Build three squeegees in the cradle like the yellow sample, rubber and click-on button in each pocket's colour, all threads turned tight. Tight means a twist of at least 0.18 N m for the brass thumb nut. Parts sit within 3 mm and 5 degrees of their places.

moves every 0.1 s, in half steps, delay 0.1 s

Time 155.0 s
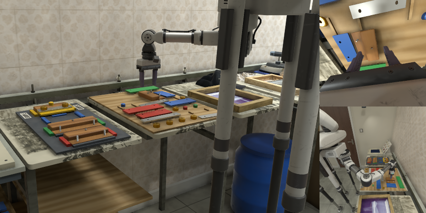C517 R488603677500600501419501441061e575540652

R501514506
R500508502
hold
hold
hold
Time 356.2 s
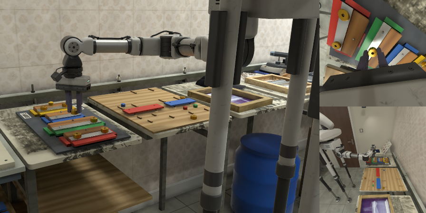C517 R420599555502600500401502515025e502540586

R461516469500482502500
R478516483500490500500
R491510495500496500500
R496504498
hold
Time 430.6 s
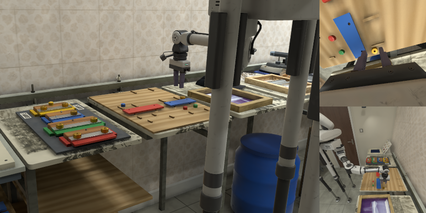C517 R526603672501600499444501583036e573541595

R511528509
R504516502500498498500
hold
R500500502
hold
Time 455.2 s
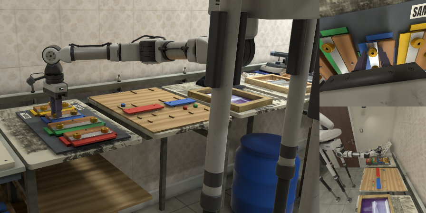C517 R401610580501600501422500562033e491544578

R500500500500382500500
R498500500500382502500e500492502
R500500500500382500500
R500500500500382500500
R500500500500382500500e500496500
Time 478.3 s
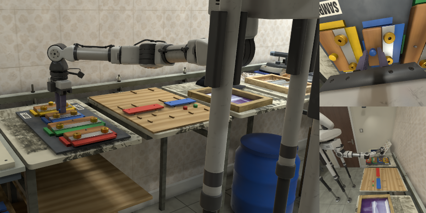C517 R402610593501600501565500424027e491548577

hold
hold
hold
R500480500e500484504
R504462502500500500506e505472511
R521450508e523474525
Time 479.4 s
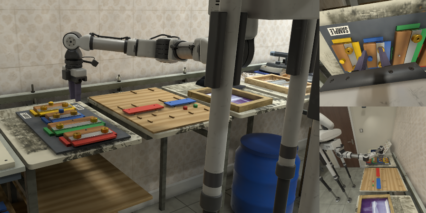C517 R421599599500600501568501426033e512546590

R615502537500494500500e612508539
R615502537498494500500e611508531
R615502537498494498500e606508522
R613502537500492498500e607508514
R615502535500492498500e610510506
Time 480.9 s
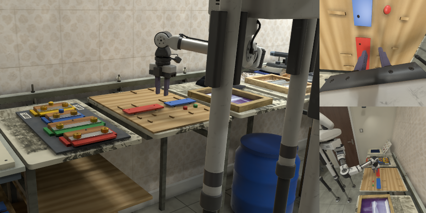C517 R508599627501600501580500440033e589549587

R609512534500494500500e569500459
R589524528500494498500e552504466
R568536522500496498500
R539538512
R517530506
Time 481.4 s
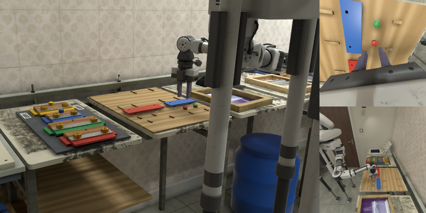C517 R529606633501600500582500443033e601551579

R502516502
R500508502
hold
hold
hold
R500514498
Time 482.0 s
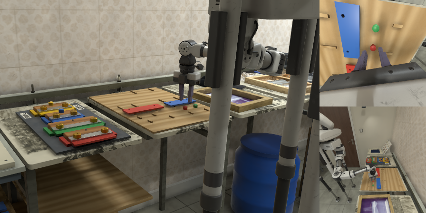C517 R529608634501600501582499443033e601552578

R500528498
R498534498
R498530498
R500524500
R502520500
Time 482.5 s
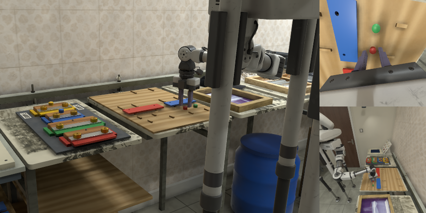C517 R529615633501600501582499443033e601556578

R500512500
hold
hold
R500498500500500502467
R500500500
hold
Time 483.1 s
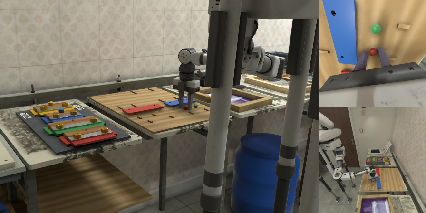C517 R529616633500600501582500443028e601557577

hold
hold
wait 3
R500480500e502484504
R498460498e503472506
R491436491
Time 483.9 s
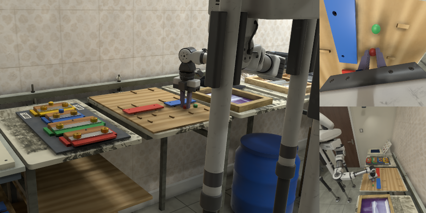C517 R529613633500600501582500443019e601555578

R478430479500498500500
R458436461
R442454443500496498500e482482518
R427476429500496498500e473492521
R422490425500496500500e465502522
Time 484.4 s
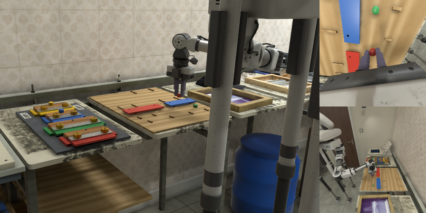C517 R518599622501600501583500445019e598550581

R416498422498496502500e457508525
R416500422498494500500e453508527
R416502420e447510528
R418502420500496500500e441508528
R418502420500496502500e435508527
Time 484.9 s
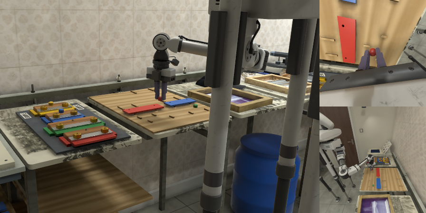C517 R496599602501600501585500448019e585551588

R416500422500494502500
R416500422e420488529
R416500422498496500500e416470531
R418498422498496500500e409474526
R416500422498494500500e403490519
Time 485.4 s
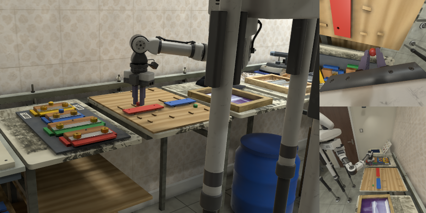C517 R473599580501600501588499452019e564548596

R416500422
R418500422500496500500
R418498422500496502500
R416500422500494502500e392502490
R416502422e391498484
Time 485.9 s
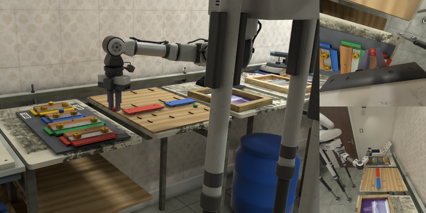C517 R454599562501600500589499455019e537549596

R420502425500496500500e394496478
R429508432500496502500e410502476
R442512445500496502500
R464516466
R480516482
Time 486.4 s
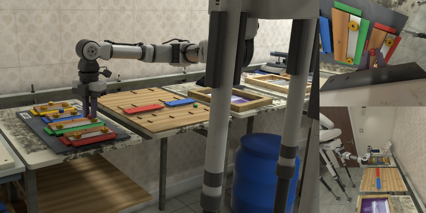C517 R438601547501600501591499458019e516549591

R493512493
R498506498
hold
R500500500
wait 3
R498514498
R494528495498500500500
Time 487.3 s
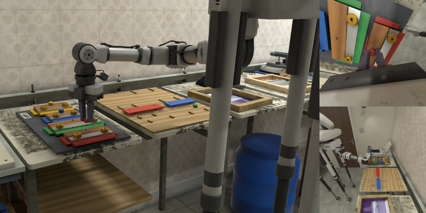C517 R437603546501600501591500458019e515551590

R494532495
R496524498
R498516500
R500514500
R500514500
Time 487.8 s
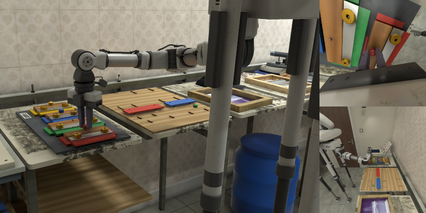C517 R436609545501600500591499458019e515554589

R500516500e500500500
R500520500
R500526500
hold
hold
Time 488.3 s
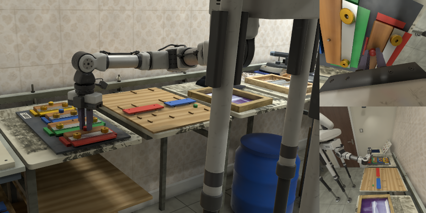C517 R436610545500600500591500458019e515554589

hold
hold
R498514500
R500508500
R500502500
R500498500
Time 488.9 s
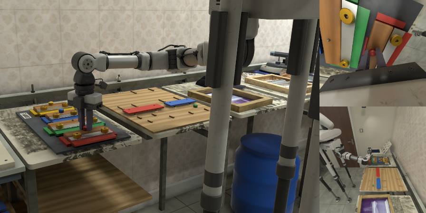C517 R436611545501600500591500458019e515554589

R498496500
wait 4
R500498500
R500500500500500500510
R500500500500500500508
hold
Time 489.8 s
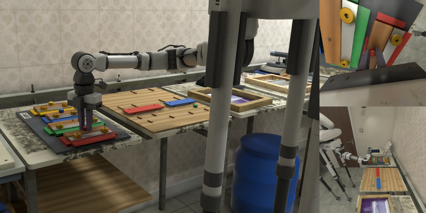C517 R436611545501600500591500458019e515554589

hold
hold
hold
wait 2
R502482500
R504462502500500500506
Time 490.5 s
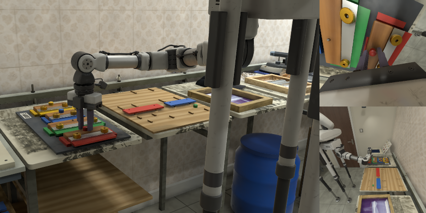C517 R436609545501600500591499458027e515554589

R515450514
R531454530e532474518
R555466552e567478528
R575478567e589488528
R586490578e610496526
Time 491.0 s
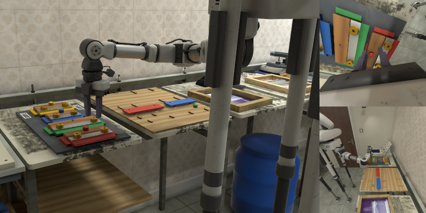C517 R446599555500600500591500458033e527549595

R588498578e611498518
R588500580500500498500e610500510
R586500578e608498504
R586500580e607494498
R586502580e606494492
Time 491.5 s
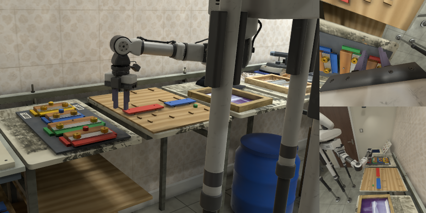C517 R468599575501600500591499458033e556548597

R588502580e600494485
R588500578e599498479
R586500578e589494476
R586500580e584490473
R586500580e580490471
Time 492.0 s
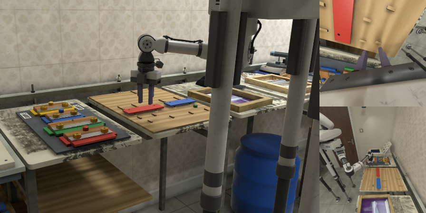C517 R490599595501600499591499458033e580547591

R586500580e574494468
R586500578e566496467
R586500578e556492470
R586500580e554490470
R586500580e545490473
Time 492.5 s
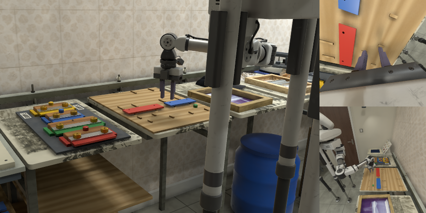C517 R514599617501600499591499458033e597545583

R586498580e535490478
R586500578e530492479
R586504578e524494483
R582512576e518500486
R567526564e511508489
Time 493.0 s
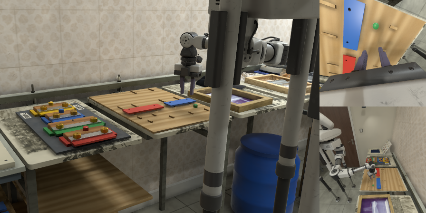C517 R534600635501600499591499458033e604544578

R551538548e505512494
R529538527e500512498
R511530511
R502516502
R500508500
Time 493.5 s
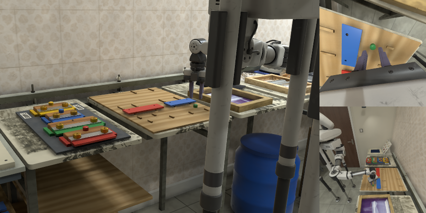C517 R541608642501600499591499458033e604547577

hold
hold
hold
R500514500
R500528500
R500534500
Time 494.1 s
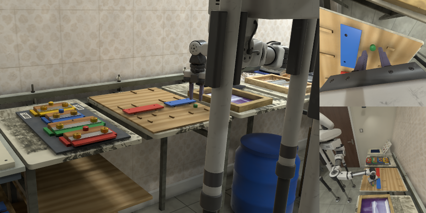C517 R542611642501600499591499458033e604548577

R500528500
R500524500
R500518500
R500510500
R500504500
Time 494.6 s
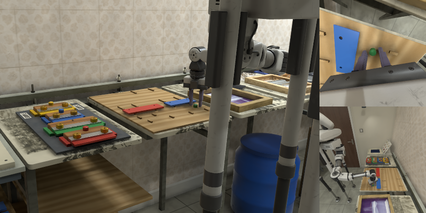C517 R542616642501600499591499458033e604551577

hold
R500500500500500500467
hold
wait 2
R500502500
hold
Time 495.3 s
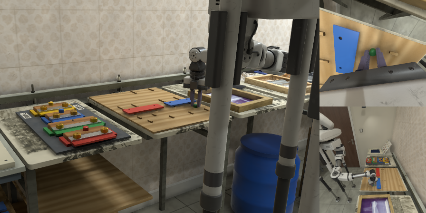C517 R542616642501600499591499458019e604551577

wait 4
R500482500
R496458498e504478502
R487436492e503464506
R474428483e499462510
R449438470e490472513
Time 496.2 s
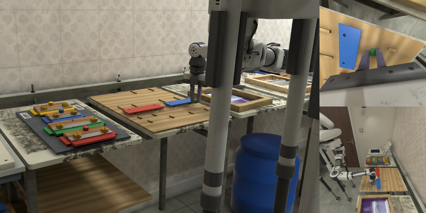C517 R540607641501600500591499458019e604546578

R428454458e480484518
R411476448e467496524
R404492443e461500528
R400500441e452504531
R400500441e452506529
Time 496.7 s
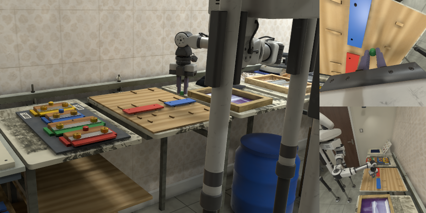C517 R520599629501600500591499458019e596544584

R400500441e442506532
R400500441e438506531
R400500441e432506531
R400500441e426504530
R400500442e422504528
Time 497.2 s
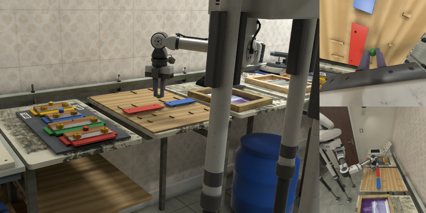C517 R494599614501600500591499458019e579545592

R402500443e417502525
R402500443e413504520
R400500441e410506516
R400500441e406506512
R400500441e403500507
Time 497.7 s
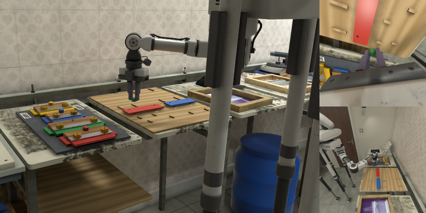C517 R469599599502600500591498458019e556546597

R400500441e401496503
R400500441e398496497
R400500441e399502489
R400500442498500502500e397500482
R400502442e396500476
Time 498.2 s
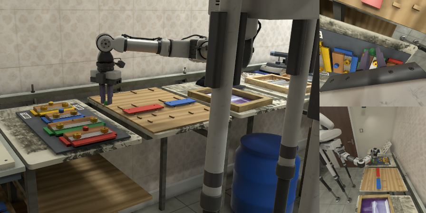C517 R443599584502600500591498458019e530545596

R404502443e402496473
R415506448e413498470
R430512458e431500472
R453516473
R475518487
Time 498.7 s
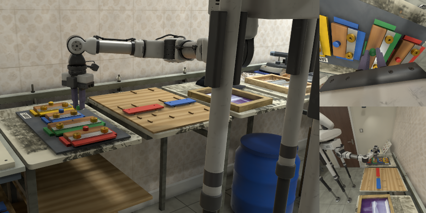C517 R422601571501600499591499458019e509545589

R491512495
hold
hold
hold
hold
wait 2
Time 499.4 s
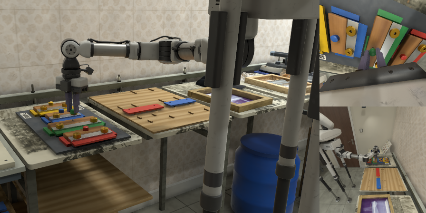C517 R419603570501600499591499458019e508546588

R498516500
R498528498502500500500
R498532498
R498522498
R498516500
R500514500
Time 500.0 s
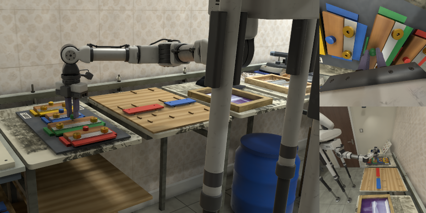C517 R419609570501600500591499458019e508549587

R500516500
R500518500
R500522500
R500526502
R500528502500500498500
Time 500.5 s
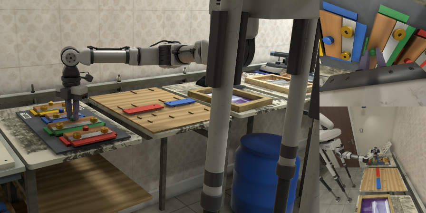C517 R419610570500600501591500458019e508550587

hold
hold
R500518500
R500510500
R500504502e500492502
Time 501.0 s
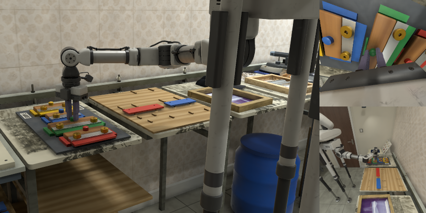C517 R419610569501600501591500458019e508550587

R500498502
hold
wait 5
R500500500500500500510
R500502500500500500508
hold
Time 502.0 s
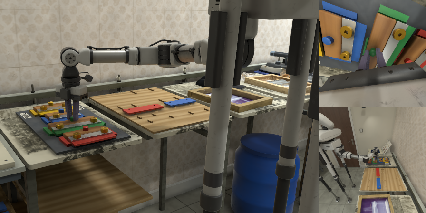C517 R419610569501600500591499458019e508549587

hold
R500500500
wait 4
R500484500
R500464500500500500540
R500440500500500500540
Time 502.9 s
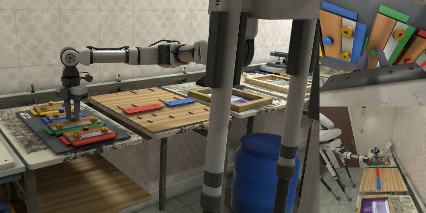C517 R419608570501600501591499458027e508548588

R502426500500500500540
R502410500500500500540e497452506
R500404500500500500536e494448503
R500412500e492450501
R500430498
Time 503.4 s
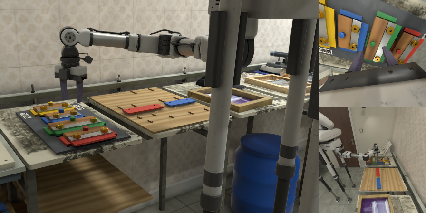C517 R419587570501600501591500458069e507537589

R500452500
R500470500
R500486500
R500494500
hold
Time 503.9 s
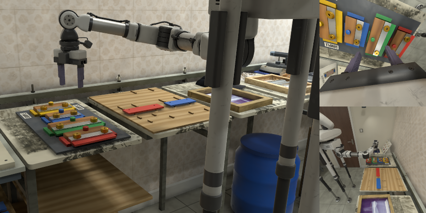C517 R419578570501600500591500458070e506534589

hold
hold
hold
hold
hold
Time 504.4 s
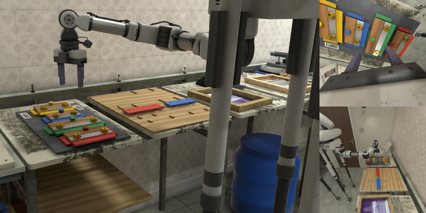C517 R419578570501600500591499458070e506533589

hold
hold
hold
hold
hold
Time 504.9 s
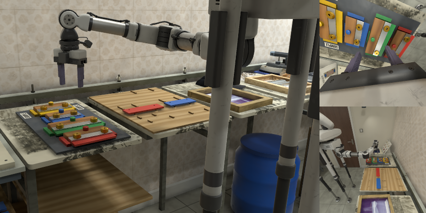C517 R419578570501600500591499458070e506534589

done
